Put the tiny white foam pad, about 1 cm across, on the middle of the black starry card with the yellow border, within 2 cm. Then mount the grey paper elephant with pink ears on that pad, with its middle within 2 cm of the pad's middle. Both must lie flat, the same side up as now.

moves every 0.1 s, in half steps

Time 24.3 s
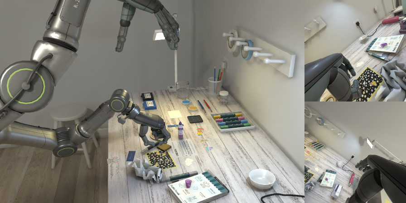C524 R494550455500600500599500513114t518487647i525624648m505625649r485625645l467623622e431558405 L497675533514599499401514504005t521460628i521427630m508448588r488452578l475454571e396674546

Lt549465493i501437508m497469553r498490541l500500517
Lt550447478i509415488m496407553r492440564l491474548
Lt527439464i508432479m499374511r491387538l479424544
Lt500448465i510468482m501403480r493394501l475409516
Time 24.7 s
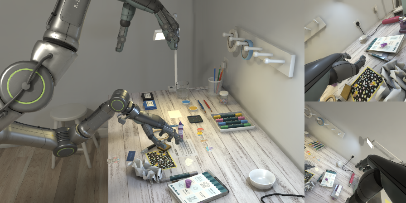C524 R494550455500600500599500513114t518487647i525624648m505625649r485625645l467623622e431558405 L497675533514599499401514504042t581399604i527338624m504340640r480369643l460406625e396674546

Lt487467476i505489490l485432487
Lt492488489i502500500m500493493l497479489
Lt497507505i493525520m499526518r501507505l501495496
Lt494525515i489564533m499583523r503552520l504523512
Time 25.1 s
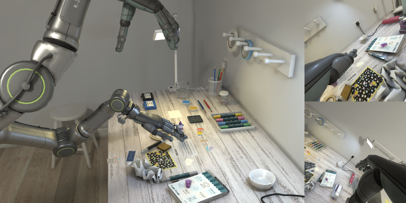C524 R494550455500600500599500513114t518487647i525624648m505625649r485625645l467623622e431558405 L497675533514599499401514504023t569382592i526347633m504336637r480342628l452364610e396674546

Lt481542516i491595525m501618485r507602497l512565508
Lt466552504i497578509m503595450r508601452l519587474
Lt464546494i501546497m502545448r505560437l515564451
Lt476530495i501513498m501510474r502515457l511524455
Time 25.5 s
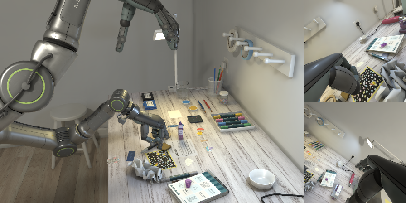C524 R494550455500600500599500513114t518487647i525624648m505625649r485625645l467623622e431558405 L497675533514599499401514504000t538433601i520435650m507447600r488452593l470452591e396674546

Lt489510495i500504499
Lt497503498m500500494l501500494
L483492500500500497500t498502499i500505499r500500499
L458482500499502490500t498502499
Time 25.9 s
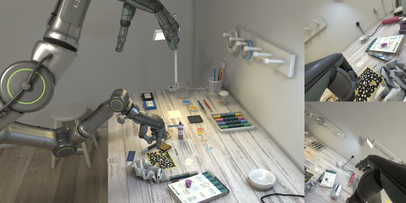C524 R494550455500600500599500513114t518487647i525624648m505625649r485625645l467623622e431558405 L496675533515599499401515504000t526447597i520442649m507448589r488452579l473454571e395674546

L425476504499504482500
L401476505497506472500
L387480505497506466500i500501500
L381488505496508462500
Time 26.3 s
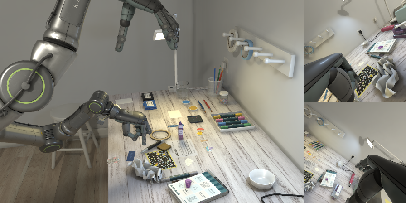C524 R494550455500600500599500513114t518487647i525624648m505625649r485625645l467623622e431557405 L480671535532595498405532507000t525447596i520443648m507448589r488452579l473454571e376676559

L381498502496508462500i500500501
L387510502496508465500
L394520501495508466500
L402536501496508467500
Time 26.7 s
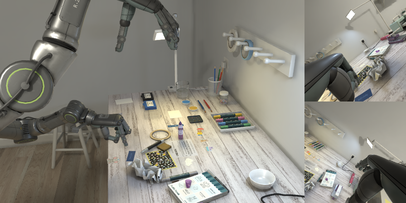C524 R494550455500600500599500513114t518487647i525624648m505625649r485625645l467623622e431558405 L462672536551586494415552510000t525447596i521444648m507448589r488452579l473454571e344673572

L408550501496508467500
L424560500496506473500
L443566500497504480500
L466562500
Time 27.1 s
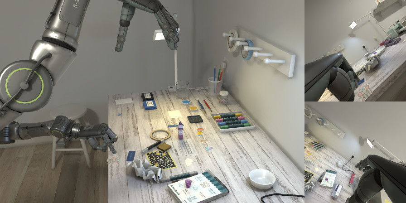C524 R494550455500600500599500513114t518487647i525624648m505625649r485625645l467623622e431557405 L450683536563577491424564511000t525447596i521444648m507448589r488452579l473454571e319674572

L483552500
L493532499
hold
hold
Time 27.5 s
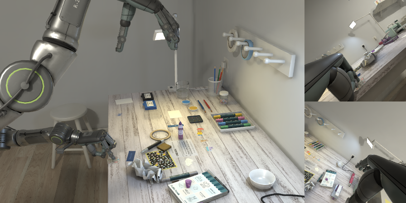C524 R494550455500600500599500513114t518487647i525624648m505625649r485625645l467623622e431557405 L449688536564576490425565511000t525447596i521444648m507448589r488452579l473454571e315679567

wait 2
L499500499
L499502501
L499506501
L499508501
